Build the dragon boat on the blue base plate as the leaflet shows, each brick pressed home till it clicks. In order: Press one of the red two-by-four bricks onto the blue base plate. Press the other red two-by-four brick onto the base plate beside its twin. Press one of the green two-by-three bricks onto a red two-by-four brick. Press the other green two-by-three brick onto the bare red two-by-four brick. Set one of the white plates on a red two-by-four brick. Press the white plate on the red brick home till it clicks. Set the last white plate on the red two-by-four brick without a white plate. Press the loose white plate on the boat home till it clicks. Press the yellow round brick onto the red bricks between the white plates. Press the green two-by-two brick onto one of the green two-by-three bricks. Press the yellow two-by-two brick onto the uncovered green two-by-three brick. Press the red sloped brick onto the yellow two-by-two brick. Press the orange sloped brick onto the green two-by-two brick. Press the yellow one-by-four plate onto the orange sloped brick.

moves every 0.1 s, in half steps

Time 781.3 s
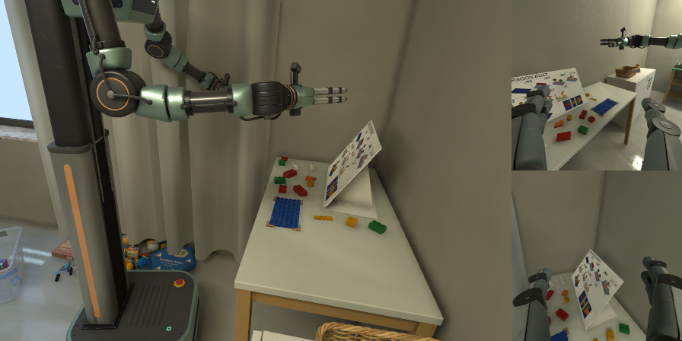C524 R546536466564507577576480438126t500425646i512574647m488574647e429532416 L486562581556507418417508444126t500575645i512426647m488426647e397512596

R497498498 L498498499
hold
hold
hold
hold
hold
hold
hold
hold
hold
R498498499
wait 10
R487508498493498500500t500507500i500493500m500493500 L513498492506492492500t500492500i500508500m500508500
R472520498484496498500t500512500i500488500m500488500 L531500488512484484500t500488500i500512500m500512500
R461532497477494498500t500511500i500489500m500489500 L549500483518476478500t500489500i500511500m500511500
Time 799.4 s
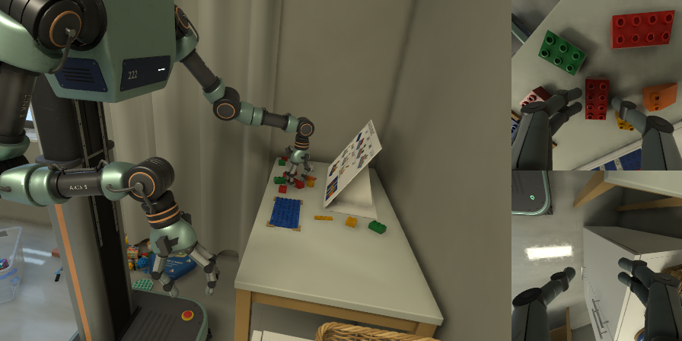C524 R475617365532594485594467493062t500460646i512539647m488539647e377568381 L552637541500600500579500561040t500529645i512472646m488472646e476558530

Lt500495500
Lt500495500i500504500m500504500
Lt500495500i500504500m500504500
Lt500495500m500504500
Lt500495500i500504500m500504500
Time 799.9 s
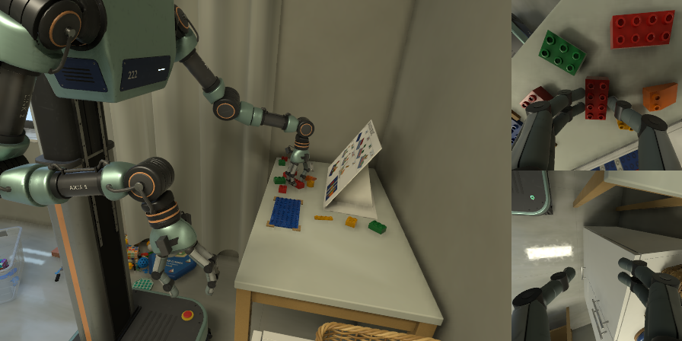C524 R475617365532593485594467493062t500460646i512539647m488539647e377568381 L552637541500600500579500561029t500523646i512476646m488477646e476558530

Lt500496499i500502500m500502500
Lt500486495i500510497m500510497
Lt500477490i500517494m500517494
Lt500476489i500519493m500519493
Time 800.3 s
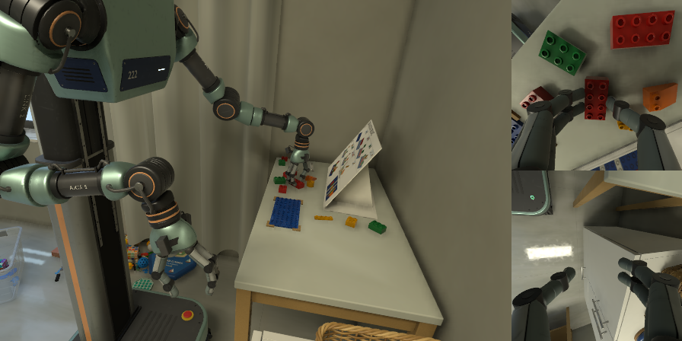C524 R475617365532593485594467493062t500460646i512539647m488539647e377568381 L552637541500600500579500561026t500520645i512477646m488477646e476558530

Lt500476489i500520493m500520493
hold
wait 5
L498478499501496498500
L497458498501488498500
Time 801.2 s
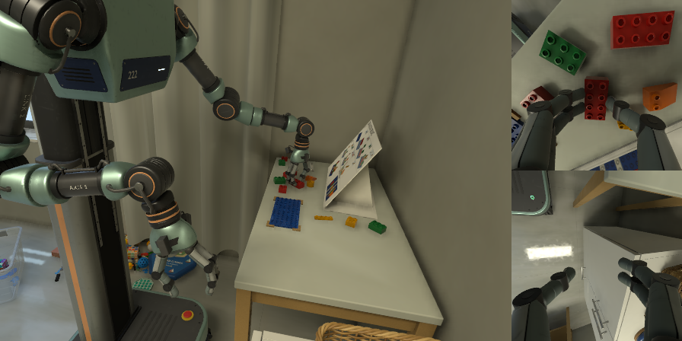C524 R475617365532594485594467493062t500460646i512539647m488539647e377568381 L552636541500600500579500561026t500520645i512477646m488478646e475558531

L494446488503472492500
L489448475502460487500
L483456461502454480500
L482466453500452476500
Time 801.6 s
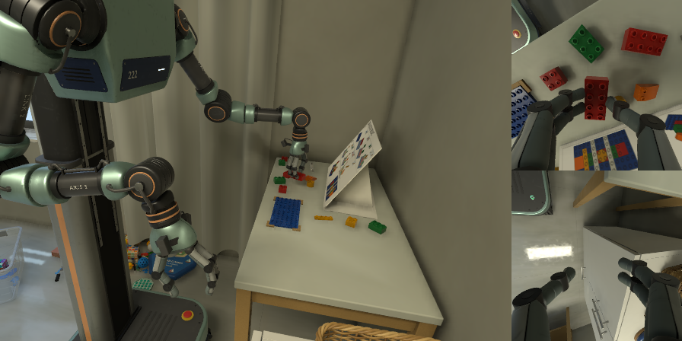C524 R475617365532593485594467493062t500460646i512539647m488539647e377568381 L551626536509600503561492579026t500520645i512477646m488478646e466562534

L481474447497452473500
L481480447492452473500
L480484449490452473500
L481488447486452475500
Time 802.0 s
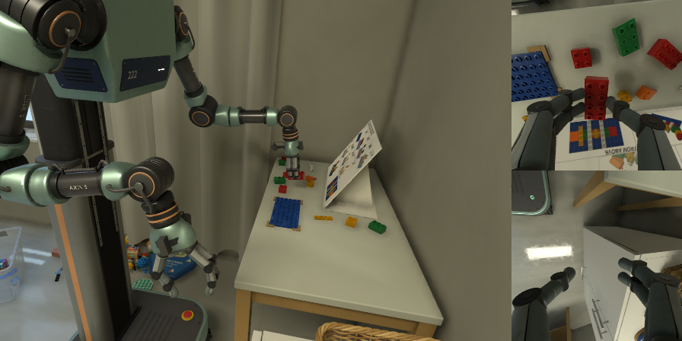C524 R475617365532594485594467493062t500460646i512539647m488539647e378568381 L547621525527596505528487595026t500520645i512477646m488478646e453567534

L481490447482452480500
L481492447482452484500
L482492446478450489500
L483494444475450494500
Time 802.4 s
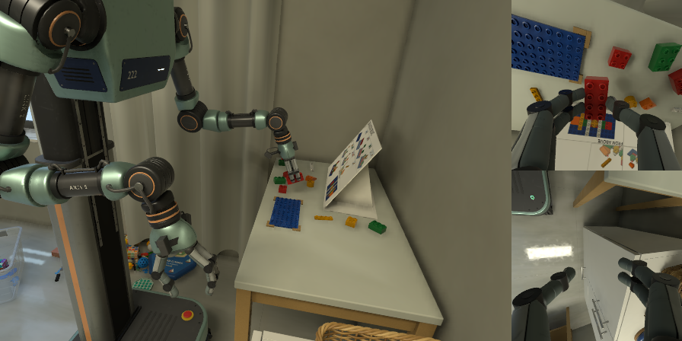C524 R475617365532594485594467493062t500460646i512539647m488539647e378568381 L544620516536593504496497600026t500520645i512477646m488478646e445571528

L482496446474452499500
L482496446474452501500
L482498446477450505500
L484498447477452511500
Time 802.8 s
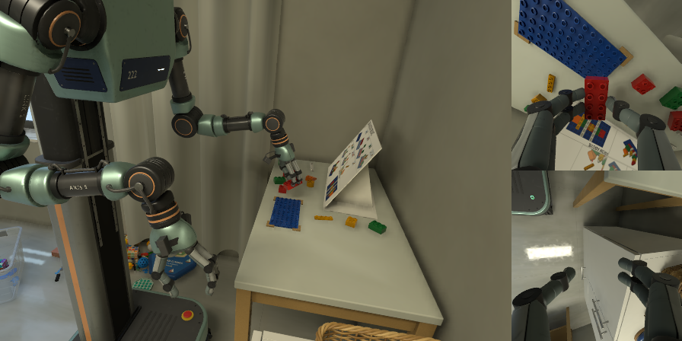C524 R475617365532593485594467493062t500460646i512539647m488539647e378568381 L540620503535594500457516589026t500520645i512477646m488478646e442574519

L485500445480452515500
L487502446482452519500
L485506448485454524500
L485506448489454526500
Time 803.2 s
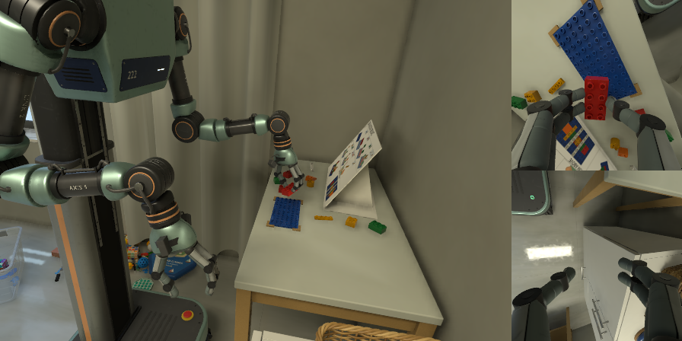C524 R475617364532593485594467493062t500460646i512539647m488539647e378568381 L537620491523597498427519566026t500520645i512477646m488478646e447575507

L484510447493452524500
L485516448495450524500
L485526452498450520500
L487534459500454517500
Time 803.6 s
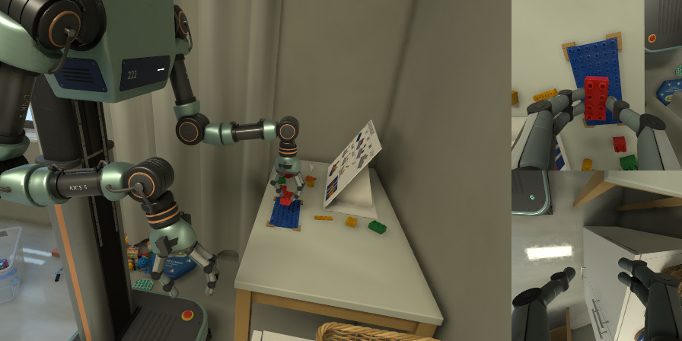C524 R475617364532594485594467493062t500460646i512539647m488539647e378568381 L534624480507600499407507535026t500520645i512477646m488478646e452573495

L491540474500466510500
L497538490500478503500
L497524498
L497506500498498499500
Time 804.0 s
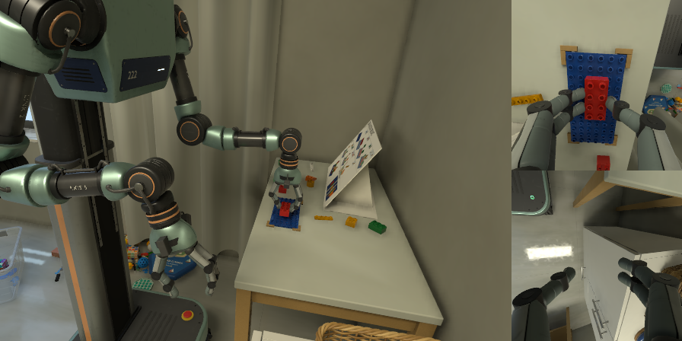C524 R475617364532594485594467493062t500460646i512539647m488539647e378568381 L533632477502600500402502518026t500520645i512477646m488478646e454573492

hold
hold
L499498502500500500500
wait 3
L503506500
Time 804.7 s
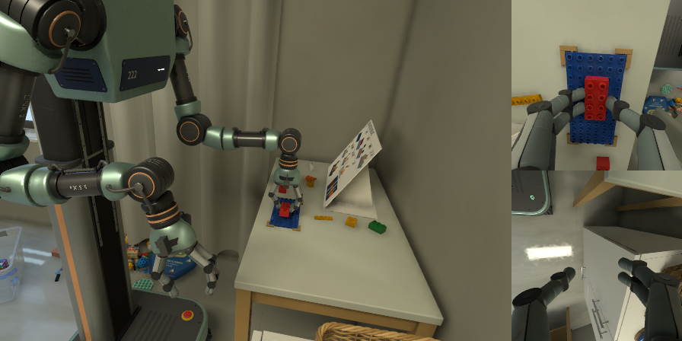C524 R475617364532594485594467493062t500460646i512539647m488539647e378568381 L533632477502600500402502518026t500520645i512477646m488478646e454573492

L506514499
L504514498
L500510500
L503504500
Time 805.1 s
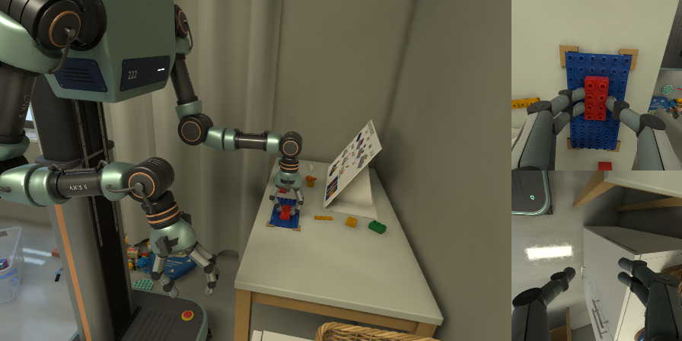C524 R475617364532594485594467493062t500460646i512539647m488539647e378568381 L534635477502600500402502518026t500520645i512478646m488478646e455572492

hold
L498500499
L495500497
L493500500
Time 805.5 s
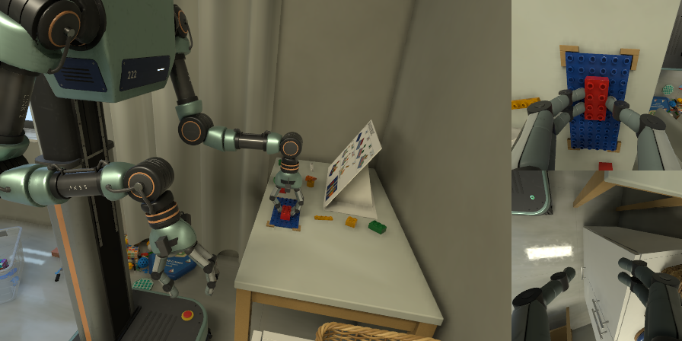C524 R475617364532593485594467493062t500460646i512539647m488539647e378568381 L534635476502600500402502518026t500520645i512478646m488478646e455572492

L492500504
L495500507
L501500506
L504502505501500498500
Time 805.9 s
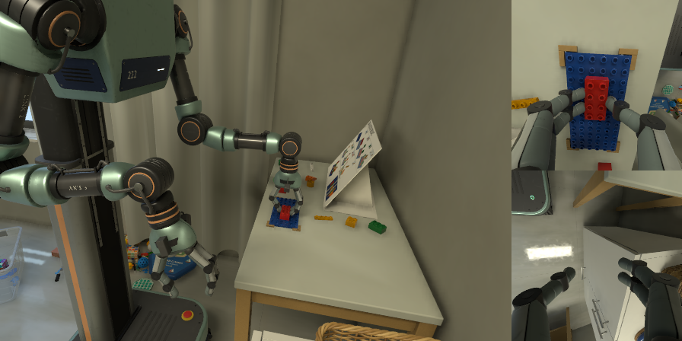C524 R475617364532593485594467493062t500460646i512539647m488539647e378568381 L534635477502600500402502518026t500520645i512478646m488478646e455572493

L504502501
L501504498
L498506499
hold
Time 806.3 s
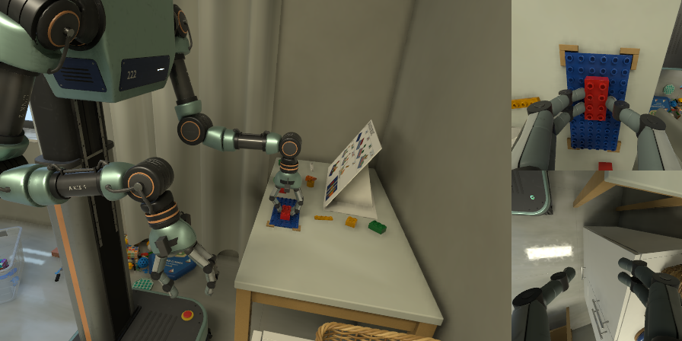C524 R475617364532593485594467493062t500460646i512539647m488539647e378568381 L534635477503600500402503518025t500520645i512478646m488478646e455572492

hold
L497514500t500477491i500520493m500521493
L497520500
L497526500
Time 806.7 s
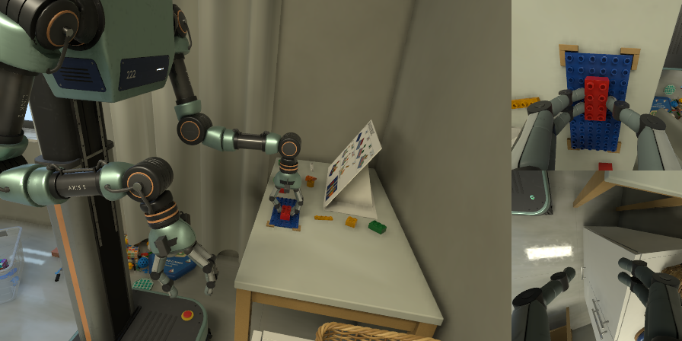C524 R475617364532593485594466493062t500460646i512539647m488539647e378568381 L534636477504600500402504518025t500520645i512478646m488478646e455572492

L497530500t500476489i500519494m500519494
L499528502
L497524500
L497520500
L497514500
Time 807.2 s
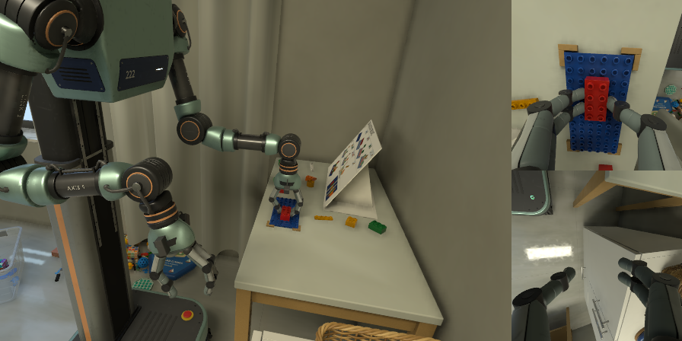C524 R475617364532593485594466493062t500460646i512539647m488539647e378568381 L534636477504600500402504518025t500520644i512478646m488478646e455572492

L497508500
L497506500
L497504500
hold
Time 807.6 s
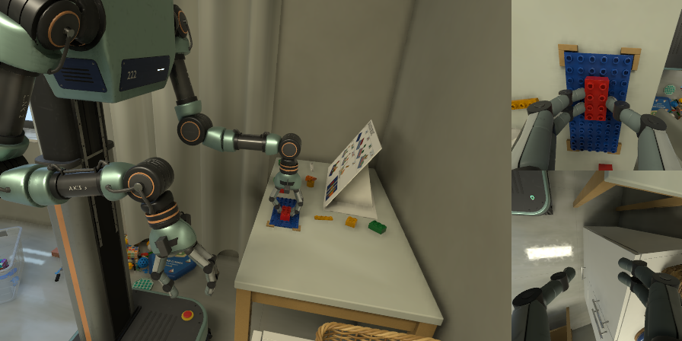C524 R475617364532593485594467493062t500460646i512539647m488539647e378568381 L534636477503600500402503518026t500520644i512478646m488478646e454572492

hold
L498502499t500487495i500510497m500510497
L498498499t500501500i500501500m500501500
Lt500501500i500499500m500499500
L499494502t500502500i500497500m500497500
L499476502500502500500t500502500i500496500m500496500
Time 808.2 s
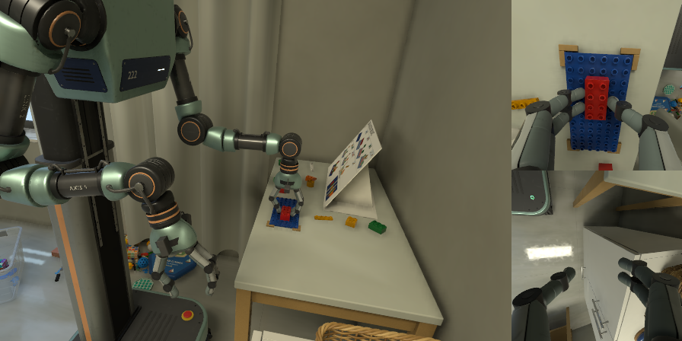C524 R475617364532594485594467493062t500460646i512539647m488539647e378568381 L534635477503600500402503518031t500523645i512475646m488475646e454572492

L500456507498504499500t500508500i500492500m500492500
L501442530499508492500t500516500i500486500m500487500
L504438560499512484500i500489500
L509446587500518476500t500509500m500492500
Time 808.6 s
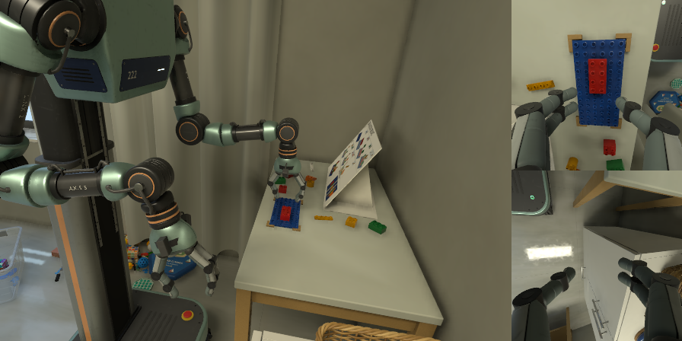C524 R475617364532594485594467493062t500460646i512539647m488539647e378568381 L535623485511599499404511525057t500538645i512463646m488464646e452574497

L511462601503520468500i500497500
L511474609507520466500
L512480607510518468500
L514486608515518479500
